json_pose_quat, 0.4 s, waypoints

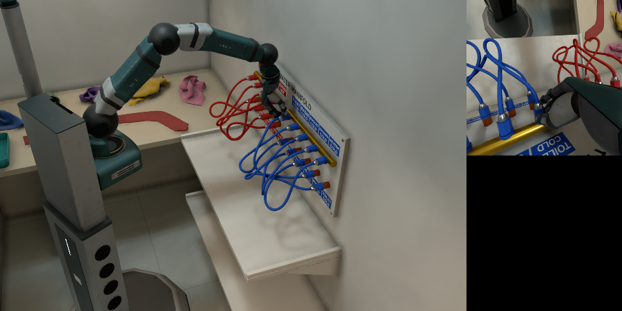R 601 -324 1121, 22 -67 -71, 2 73 -69, 13, tips 13 36 124, 24 67 129, 3 62 128. Base. Camera -602 -1246 2046, 58 56 -59, 70 -72 0
{"arm": {"position": [0.601, -0.324, 1.121], "rotation": [0.106, -0.032, 0.923, -0.368], "gripper": 0.013, "thumb": [0.013, 0.036, 0.124], "index": [0.024, 0.067, 0.129], "middle": [0.003, 0.062, 0.128]}, "base": [0.000, 0.000, 0.000]}

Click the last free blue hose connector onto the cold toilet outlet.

{"arm": {"position": [0.593, -0.323, 1.121], "rotation": [0.124, -0.001, 0.917, -0.380], "gripper": 0.000, "thumb": [0.009, 0.057, 0.116], "index": [0.020, 0.047, 0.124], "middle": [0.004, 0.048, 0.123]}}
